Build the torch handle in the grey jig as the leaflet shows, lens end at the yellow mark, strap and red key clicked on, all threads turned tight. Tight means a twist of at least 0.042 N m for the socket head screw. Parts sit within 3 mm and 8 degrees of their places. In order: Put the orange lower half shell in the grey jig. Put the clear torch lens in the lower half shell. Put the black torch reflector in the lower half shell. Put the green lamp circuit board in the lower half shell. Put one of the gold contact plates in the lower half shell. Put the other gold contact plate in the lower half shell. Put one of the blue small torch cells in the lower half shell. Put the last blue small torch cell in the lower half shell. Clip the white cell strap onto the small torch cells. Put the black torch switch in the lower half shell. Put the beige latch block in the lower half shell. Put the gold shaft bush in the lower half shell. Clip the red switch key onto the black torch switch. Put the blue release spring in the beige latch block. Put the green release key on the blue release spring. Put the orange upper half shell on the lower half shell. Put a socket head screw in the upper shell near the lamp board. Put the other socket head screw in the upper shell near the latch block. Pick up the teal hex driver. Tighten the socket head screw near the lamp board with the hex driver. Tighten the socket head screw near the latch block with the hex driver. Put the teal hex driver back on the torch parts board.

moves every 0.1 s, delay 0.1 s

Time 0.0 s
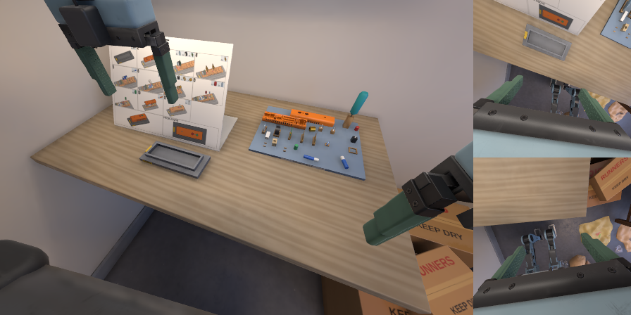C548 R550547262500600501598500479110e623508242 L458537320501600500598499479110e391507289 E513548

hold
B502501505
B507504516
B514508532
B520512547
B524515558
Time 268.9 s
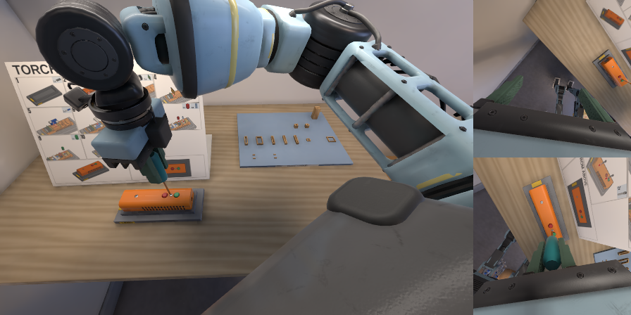C548 R462567301499600500498500600025e534521328 L395537253500600501582499557110e379510183 E466548

R500501500501449500500e498504500
R500500500501449500500
R500499500500448500500
R500500500500448500500e500505501
R500501501501448500500
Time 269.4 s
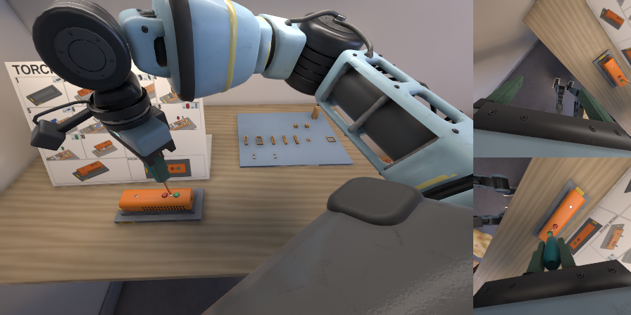C548 R462567301500600500415500553025e532525328 L395537253500600501582499557110e379510183 E466548

R500500500501449500500
R500500500500449500500e498505500
R500500500500448500500
R500500500500448500500
R500501500501449500500e498505500
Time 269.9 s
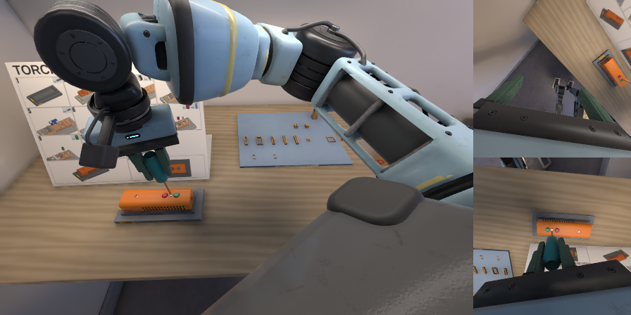C548 R462567301500600501409500458025e532528329 L395537253500600501582499557110e379511183 E466548

R500500500501449500500
R500500500500449500500e503492500
R500500500500448500500e504489500
R500499500500452500500
R500500500500471500500
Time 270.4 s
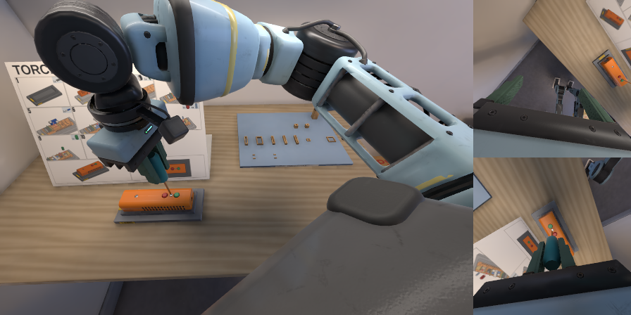C548 R462567301499600502486502401025e532527329 L395537253500600501582499557110e379510183 E466548

R500500500500490500500
R500500500
hold
hold
hold
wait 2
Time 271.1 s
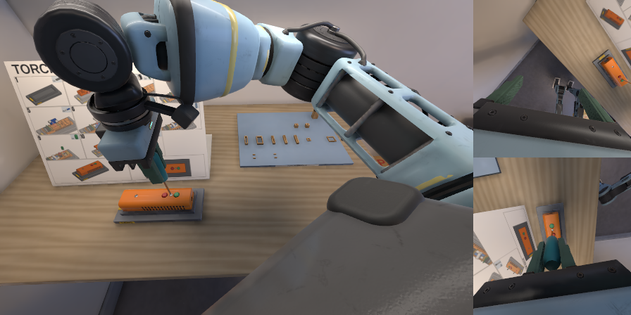C548 R462567301499600501512502401025e532528329 L395537253500600501582499557110e379510183 E466548

hold
R500501500
R500503499
R500504499
R500503500
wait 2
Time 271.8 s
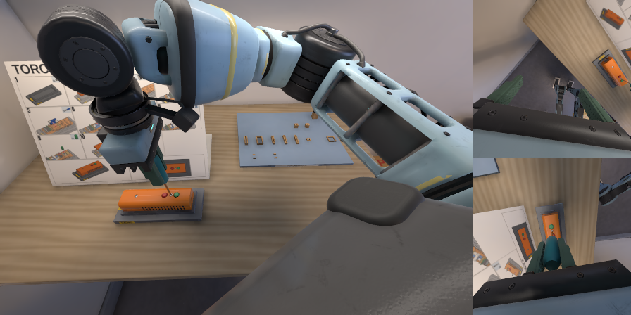C548 R462568301499600502512502401025e532528329 L395537253500600501582499557110e379510183 E466548

R500500501500511500500
R500500501500525500500e502495500
R500500500500537501500
R500500500500547501500
R500500500499550500500e500493499
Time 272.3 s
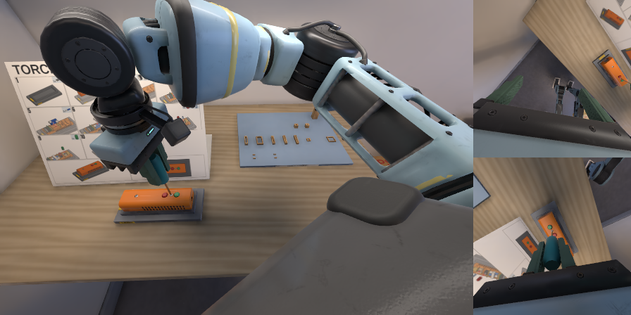C548 R462568301499600502468501405025e532527329 L395537253500600501582499557110e379510183 E466548

R500500500499551500500
R500500500500552500500
R500500499500551500500
R500500499499552500500e501494500
R500500499499551500500
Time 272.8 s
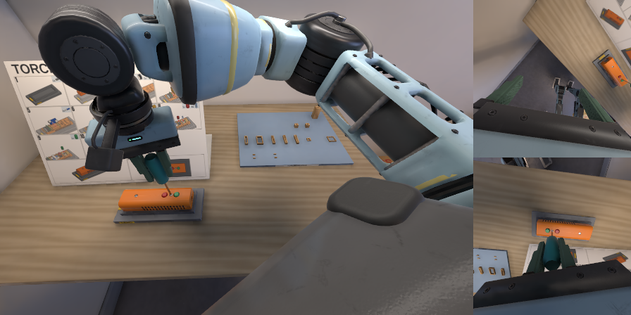C548 R462568301499600501404500473025e533525328 L395537253500600501582499557110e379510183 E466548

R500500500500552500500e502492499
R500500500500551500500
R500500500499551500500e502493499
R500500500499551500500
R500500499500552500500
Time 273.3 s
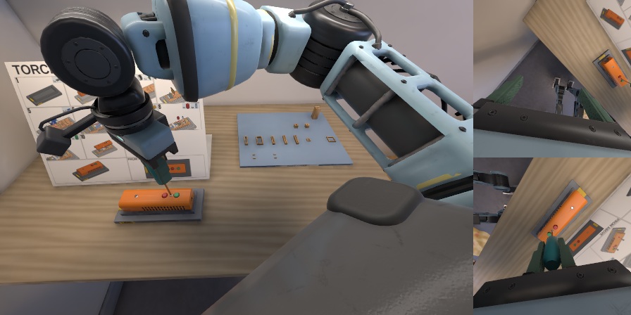C548 R462568301499600501425499566025e534521328 L395537253500600501582499557110e379510183 E466548

R500500499500552500500e501491498
R499500500499551500500
R499500500499551500500
R499500500499552500500e501489497
R500500500500551501500
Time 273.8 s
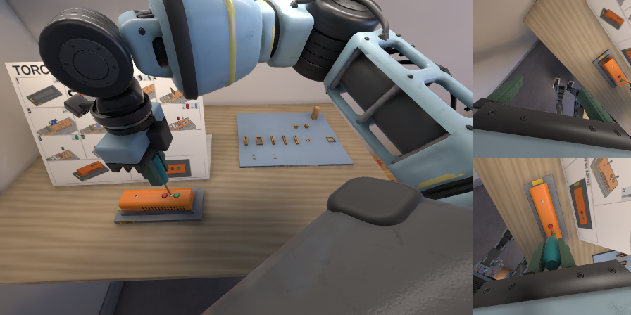C548 R462569301500600501514499599025e534517327 L395537253500600501582499557110e379510183 E466548

R500500500500551501500
R499500500500551500500
R499500500499552500500e500489496
R499500500500552501500
R500500500500551501500
